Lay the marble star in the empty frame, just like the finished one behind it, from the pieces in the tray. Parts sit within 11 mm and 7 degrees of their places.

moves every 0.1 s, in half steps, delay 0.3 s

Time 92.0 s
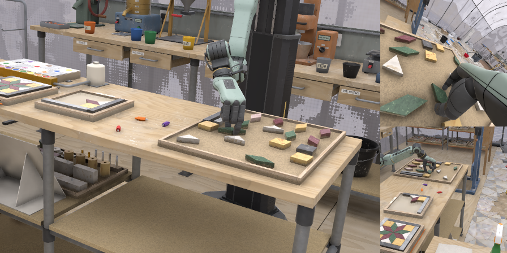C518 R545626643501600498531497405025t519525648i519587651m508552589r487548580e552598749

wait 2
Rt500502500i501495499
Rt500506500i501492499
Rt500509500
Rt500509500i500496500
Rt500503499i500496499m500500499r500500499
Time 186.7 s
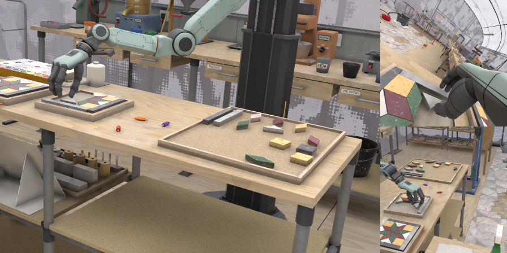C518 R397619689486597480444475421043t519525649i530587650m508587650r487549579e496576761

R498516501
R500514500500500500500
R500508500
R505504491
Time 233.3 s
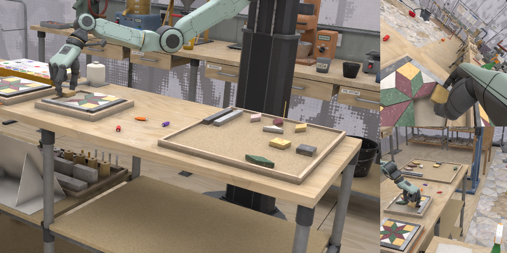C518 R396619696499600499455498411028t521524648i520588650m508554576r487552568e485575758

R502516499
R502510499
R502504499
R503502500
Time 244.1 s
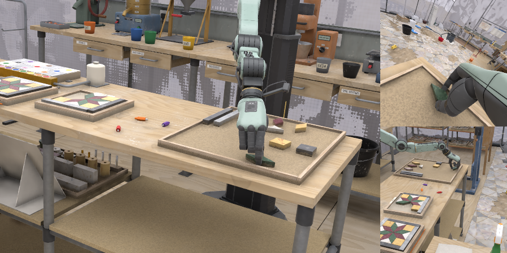C518 R559626581516598494477497403016t520533649i520582650m508553587r487549577e558569701

R500496500t502522494m500500496r500501497
R500474500500502500500m500500496r500501497
R495452504
R476452518500510500500m500501497r500501497
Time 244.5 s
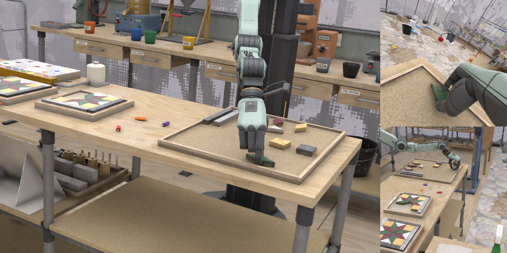C518 R559626581516598494477497403016t520532649i520581651m508553582r487549573e558569701

R456462537500522500500
R440468547500528500500
R424476559500534500500r500502499
R412482569502540499500
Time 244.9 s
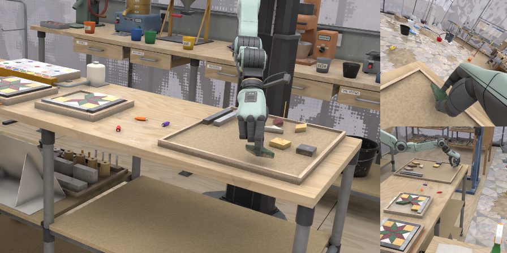C518 R557619583516599493474497404016t520532649i520581651m508553577r487550570e558572703

R404488575503544500500
R399490579503548500500
R400496580503548500500
R399498579501548502500
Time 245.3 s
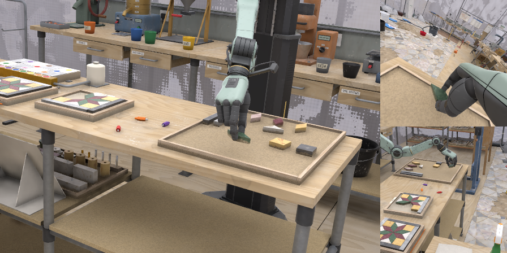C518 R542613595514598488450497414016t520532649i520581651m508554576r487552568e555584712

R399498579501548502500
R399498579503548500500
R399500579503548500500
R399502579503548500500
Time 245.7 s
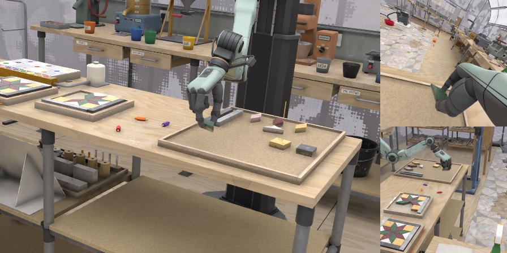C518 R519612612509598484422497437016t520532649i520581651m508554576r487552568e550593721

R398500577501548502500
R398500577501546502500
R398500580503548500500
R399498579503548500500
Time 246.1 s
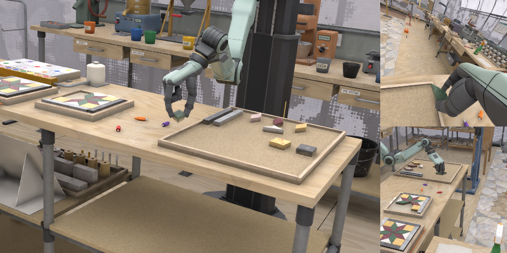C518 R497612630504598482405498469016t520532649i520581651m508554576r487552568e545596727

R399498579501548502500
R399500579502548503500
R398500577503548500500
R398498577503548500500
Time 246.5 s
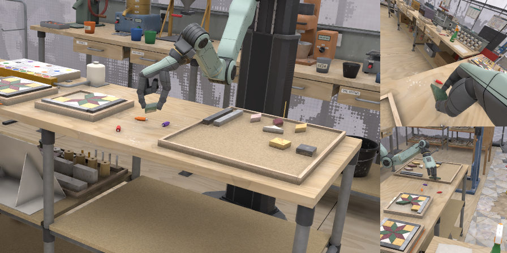C518 R475611647498598482400498504016t520532649i520581651m508554576r487552568e538597730

R398498577501548502500
R401502578501548502500
R401502578501546502500
R401504578501546502500
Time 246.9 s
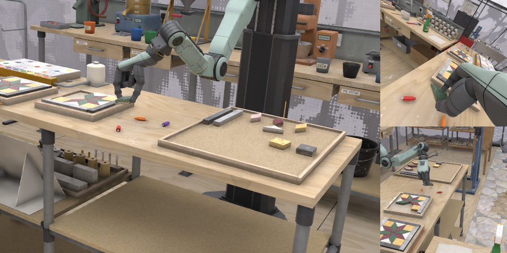C518 R453611664491599485408498539016t520532649i520581651m508554576r487552568e528594731

R402508576501546502500
R404512572501546502500
R412514566500542500500
R424516559500536500500
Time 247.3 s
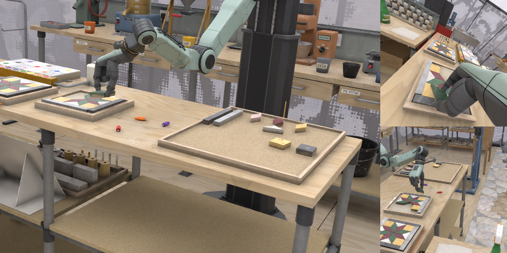C518 R433612679487598489425498566016t520532649i520581651m508554576r487552568e515587732

R437516549501530502500
R450516539501524502500
R462512530500518500500
R475508520498512501500
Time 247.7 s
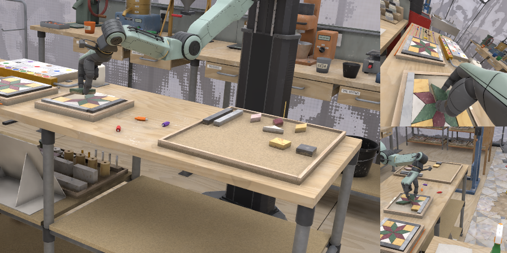C518 R411616697484599494453498588016t520532649i520581651m508554576r487552568e501574732

R487504510
R495502504501502502500
hold
R502498499500500500500
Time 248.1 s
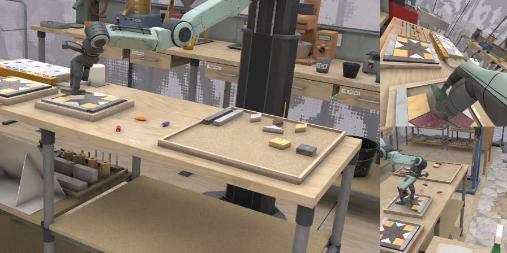C518 R402619704483599497467498594016t520532649i520581651m508554576r487552568e493563732

hold
R500498500
R500500500
R502510499
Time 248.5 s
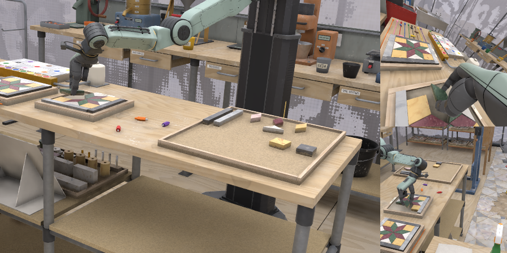C518 R401619704483598497468497595016t520532649i520581651m508554576r487552568e492562732

R503520498
R502522499
R500520500
R503514500
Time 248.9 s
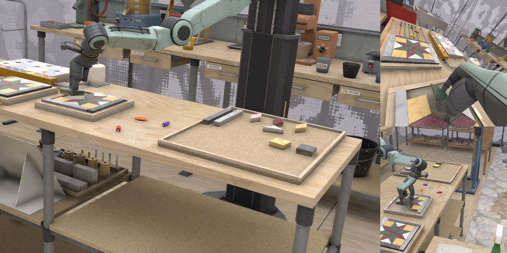C518 R401619704483598497468497595016t520532649i520581651m508554576r487552568e492562732

R503508500
R503504500
hold
R500500500
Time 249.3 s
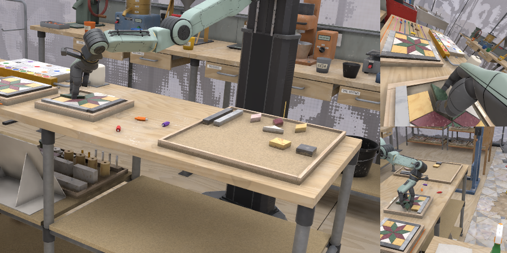C518 R402625704483598497468497595016t520532649i520581651m508554576r487552568e492562732

R500500500
hold
hold
Rt502515496i502485496
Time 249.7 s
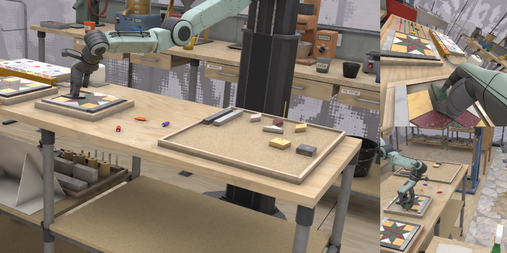C518 R402625704483598497468497595016t520532649i520581651m508554576r487552568e492563732

Rt501504499i501495499
Rt500499500i500501500
hold
Ri500501500
Rt500499500
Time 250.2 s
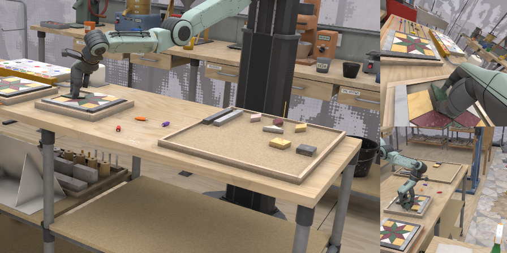C518 R402625704483598497468497595018t520531649i520582651m508554576r487552568e492563732

Rt500497500i500503500
Rt500494499i499505499m500499504r500498504
Rt500496500i499503499m500500507r500499506
Rt500499500m500500507r500499506
R500500500497500500500i500499500m500500507r500499506
R500498503489500496500m500500503r500498505
R498494504482500494500m500500503r500498505
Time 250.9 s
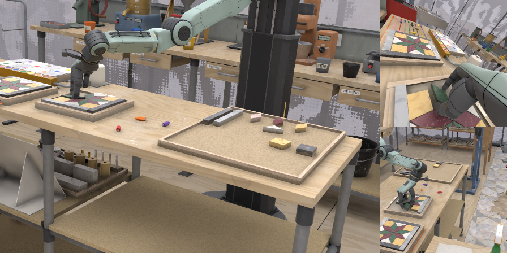C518 R402625704483598497468497595025t520526648i519587650m508553580r487551571e492563732

R498492507479500493500i500499500m500500503
R498492504478500492500
R499494506478500492500
R498494501479500493500m500500502
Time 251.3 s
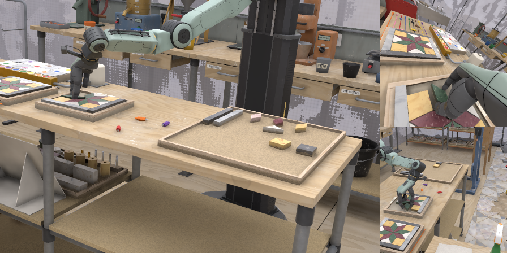C518 R402625704485598490468505595024t520526649i519586650m508553586r487549578e492566735

R502498496484500495500
R503496488489500496500
R507498479
R507498477i500499500
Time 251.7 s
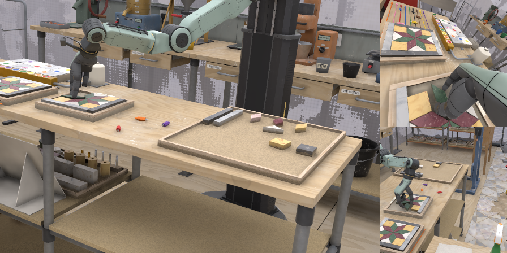C518 R402623704491596474469522592024t520526649i519586650m508553589r487548580e492571740

R506500482
R503500488i500498500
R502500493
hold
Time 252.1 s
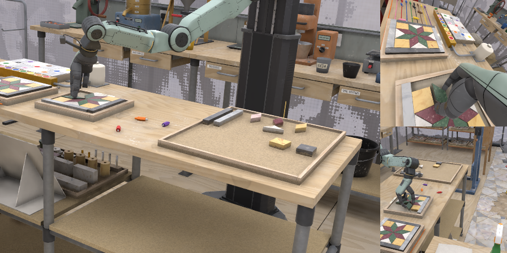C518 R403623700492595469469527591024t520526649i519586650m508553590r487548580e491570739

R500492500
R500484503
R500478503i500499499
R500476503
